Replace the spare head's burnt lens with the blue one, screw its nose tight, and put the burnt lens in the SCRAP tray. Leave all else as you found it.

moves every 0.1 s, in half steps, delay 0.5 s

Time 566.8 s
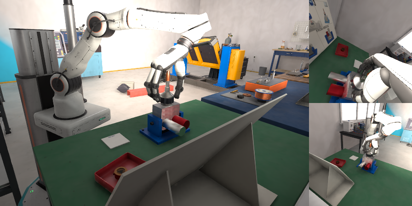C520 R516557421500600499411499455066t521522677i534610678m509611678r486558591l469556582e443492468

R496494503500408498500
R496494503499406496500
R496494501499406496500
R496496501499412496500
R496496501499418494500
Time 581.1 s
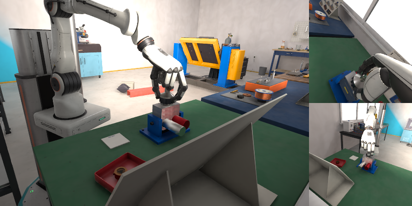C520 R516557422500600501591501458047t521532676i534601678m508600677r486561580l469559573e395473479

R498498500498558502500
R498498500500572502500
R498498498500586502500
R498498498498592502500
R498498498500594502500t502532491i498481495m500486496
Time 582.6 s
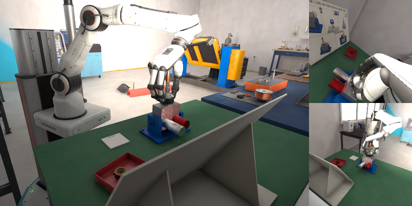C520 R516557422501600499426500433047t521531677i534600678m509599678r486561580l469559573e435487472

hold
Rt503522495i498489497m500491497
Rt501505499i500497499m500498499
Rt500499500i500501500m500501500
Rt500499500i500501500m500501500
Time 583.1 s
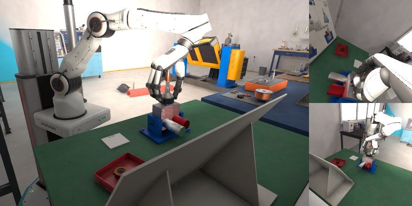C520 R516557421500600499409500458047t521531677i534600678m509599678r486561580l469559573e444493468

Rt500499500i500502500m500502500
Rt500499500i500503500m500503500
Rt500495500i500507500m500507500r500499502l500499502
Rt501492500i500507500m500508500r500500505l500499504
Rt501494500i499505500r500498505l500498505
Rt501498500r500497509l501498508
Rt500501500l501498506
Rr500501505l500500504
R498498500500496500500r500500503l500500502
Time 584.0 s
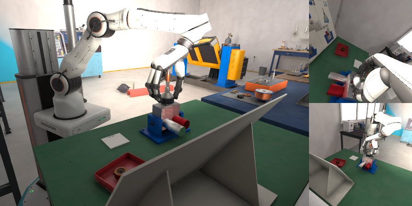C520 R516557421500600499409500458056t521527677i534605678m509604678r486561580l469559573e444493468

R498498500500482500500r500500503l501500502
R496498501500464500500r500499502
R496496501500442500500r500499501l501499501
R498496500500426498500
R498496500500416498500
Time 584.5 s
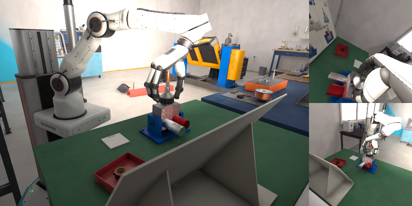C520 R516557421500600499409500458066t521522677i533609678m509610678r486558591l469556582e444493468

R496496501500410498500
R496494503500408498500
R498494502499406496500
R498496500499406496500
R496496501497408496500
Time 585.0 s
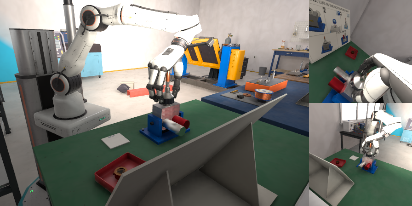C520 R516558421499600500434499425066t521522677i533610678m509610678r486557593l470555584e433485472

R496494501499414496500
R496494501499426496500
R496496499499440494500
R496496499499448496500
R498496498501452496500
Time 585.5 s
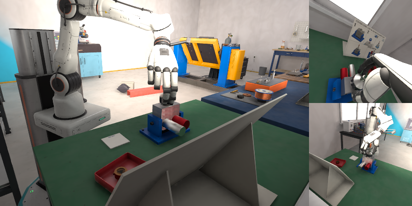C520 R516558421498600501515501401066t521522677i533610678m509610678r486557593l470555584e408475478

R498496498501452496500
R497498496500454498500
R498498498500456498500
R498498498502454498500
R498496498502452498500
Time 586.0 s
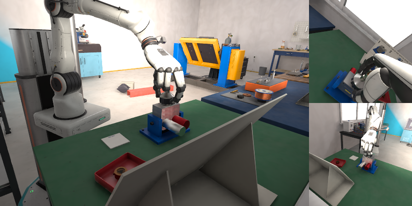C520 R515558422499600500570501428066t521522677i533610678m509610678r486557593l470555584e395473480

R498498498502450500500
R500498500502448500500
R500498498502446498500
R498498498502442500500
R498500500502434500500
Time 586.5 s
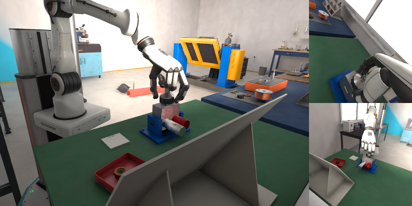C520 R515558422499600499594500465066t521522677i533610678m509610678r486557593l470555584e395473479

R500500500502426502500
R500498498502420502500
R498498498504414501500
R498500500504412503500
R500500500503414504500
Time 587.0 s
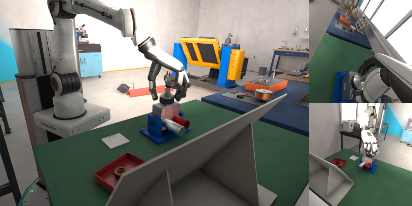C520 R515557421500600499598500520066t521522677i533610678m509610678r486557593l470555584e403474472

R500500500503418504500t500501500i500499500
R500500500503442504500t500506500i500494500m500494500
R500500502503474504500t500512500i500488500m500488500
Rt500512500i500488500m500488500
Rt500511500i500488500m500488500
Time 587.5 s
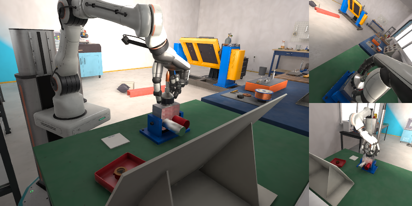C520 R515557421501600499557500582066t521522677i533610678m509610678r486557593l470555584e420483457

Rt501506499i500498499m500499499
Rt502519496i499493498m500494497r500501497l500501497
Rt503532491i498487496m500489495r500500496l501501496
Rt503532491i498485496m500487495r500500496
R496498501500510500500t503534491i498481496m499483495r500500496l501501496
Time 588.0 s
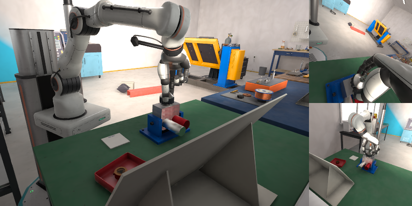C520 R516557421501600500517500599051t521529677i533602678m509602678r486557593l470555584e432491450

R496500501500526500500r500500496
R496500501500548500500r500501496l500501497
R496500501500570500500r500501496l500501497
R496500501498584498500
R496500501497592496500t505534491m500484495r499501496l500501497
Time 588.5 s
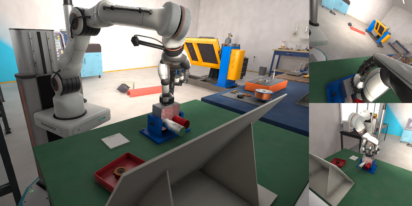C520 R516557421500600500517500598047t521532677i534601678m509601678r486557590l470556581e432491450

R496500501497590496500
R496500501497584496500r499501497l500501497
R496498501497578496500
R496498501498568498500r500502498
R496498501496558499500
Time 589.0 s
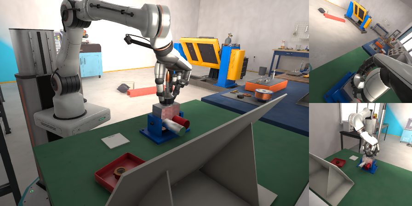C520 R516557421498600501556500583047t520531677i534600678m508600678r486558584l470558576e420482457

R496498503496554499500
R496500501498552498500
R496500501498550500500
R496500503498548500500
R496500503498548500500
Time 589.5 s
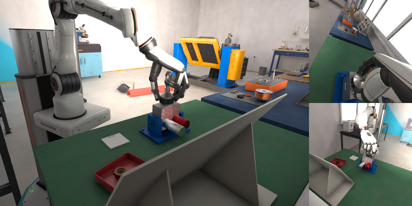C520 R516557421499600502599500513047t521531677i534600678m509600678r486559580l469559572e403474472

R496500501498546500500
R498500500498548500500
R498500502498550502500
R498498502498550502500
R498500500498552502500
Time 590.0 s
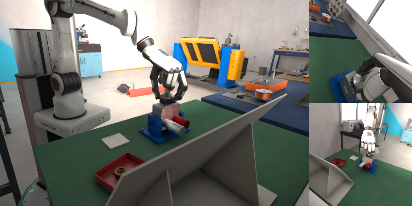C520 R516557421500600501594500465047t522531677i534600679m509600678r486560580l469559572e395473479

R498498500498562500500
R498498500500574502500
R498498500500582502500
R498498500500590502500
R498498500498586502500
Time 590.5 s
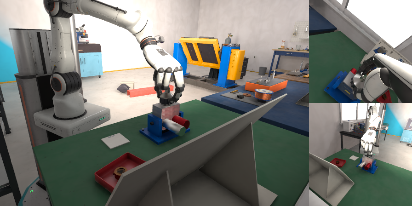C520 R516557421501600501568500427047t522531677i534600679m509600678r486560580l469559572e394473480

R500498500501570504500
R498498498503556504500
R496498499502554502500
R494498501500554502500t510534490i497483495r500501499
R494498501500554502500
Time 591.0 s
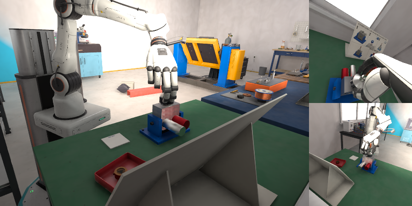C520 R515557422502600500505500400047t522531677i534600679m509600678r486560580l469559572e408475478

R494498501502554502500t514534491
R494498501502556500500
R496498501502542500500
R496500501502522502500t517534491
hold
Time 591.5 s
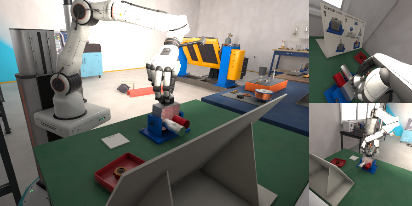C520 R516557421501600499451499413047t515531676i535598678m510601678r486560579l469559572e426481475

Rt520534491i495484496m499483494
Rt516533492m499484495
Rt510516498i497492499m500492498
Rt499500500i501500500m501500500
Rt500499500i500501500m500501500
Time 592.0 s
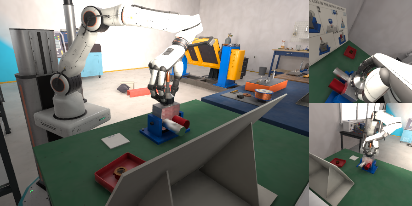C520 R516557421500600499424499435045t513532676i536597678m509600678r486561579l469559572e437488471

Rt500499500i500501500m500502500
Rt500498500i499502500m499502500
Rt500497500i499502500m500503500
Rt504492500i499510499m500508500r500499502l500499502
Rt506491500i499514499m500509499r500497509l501497508
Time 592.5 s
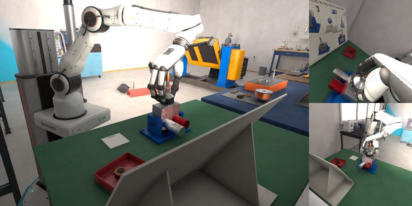C520 R516557421500600499423499436048t513531676i537599678m510601679r486561579l469559572e437488471

Rt506494500i498510499r500498507l500498506
Rt504498500i498503500l501497506
Rr500498505l501498504
Rl501498504
R498482500500498500500t501495500i500504500m500505500r500498504l501500503
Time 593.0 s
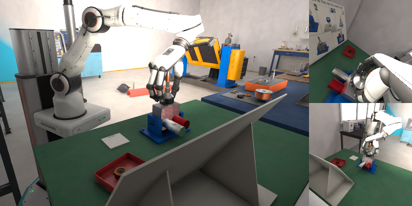C520 R516558422500600500422499437061t515525676i536606678m509608679r486560580l469559573e438488471

R496460501500494500500r500500503
R496438499500492498500l500501502
R496426499500490500500
R498412500500488500500r500501501
R498404500500486500500
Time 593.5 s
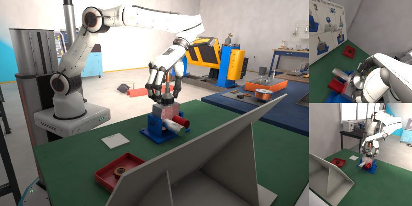C520 R516557422500600500422499437070t520521676i534613678m509613678r486556591l470554582e438488471

R492400503500486500500
R485402506500486500500
R462424517500486500500
R437454529500486500500
R428474534500488500500
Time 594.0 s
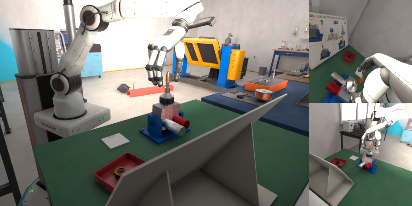C520 R516538422500600499429500430079t521516676i534617678m509617678r486557593l469555585e435487472

R439484528500490502500
R462494517
hold
hold
hold
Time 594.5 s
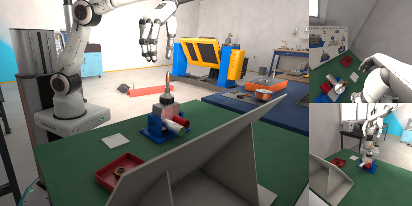C520 R508519425500600499437500422079t521516676i534617678m509617678r486557594l470555585e426481475

R498500498500500500500
hold
R496498501
hold
hold
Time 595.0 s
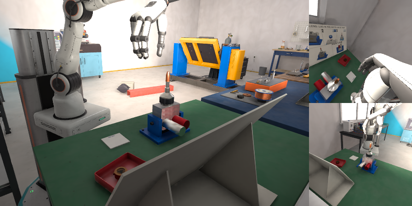C520 R500518429500600500441499419079t521516676i534617678m509617678r486557594l470555585e416477478

hold
hold
hold
hold
hold
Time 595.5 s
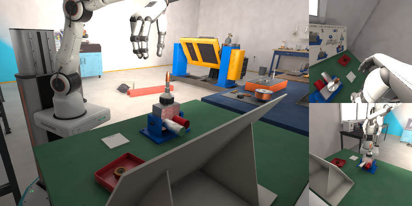C520 R500518429500600499441499419079t521516676i534617678m509617678r486557594l470555585e416477478

hold
hold
hold
hold
hold
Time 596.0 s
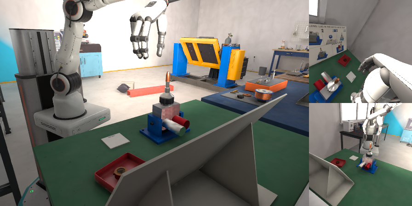C520 R500518429500600499441499419079t521516676i534617678m509617678r486557594l470555585e416477478

done
